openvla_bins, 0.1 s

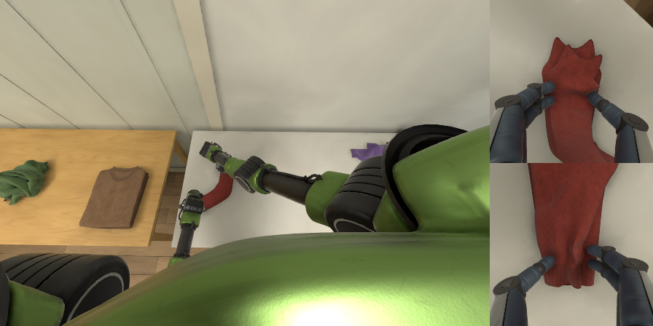R -112 36 1024, 0 44 90, -100 -1 0, 48, tips 0 -33 146, 12 32 146, -12 32 146. L -251 231 928, 0 44 90, -44 -80 40, 48, tips 0 33 146, 12 -32 147, -12 -32 147. Base. Camera 955, 0 -44 -90

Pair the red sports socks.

127 124 122 128 128 128 119 128 120 128 128 134 128 128 134 128 128 124 122 128 128 128 98 128 128 128 128 128 128 128 128 128 128 128 128
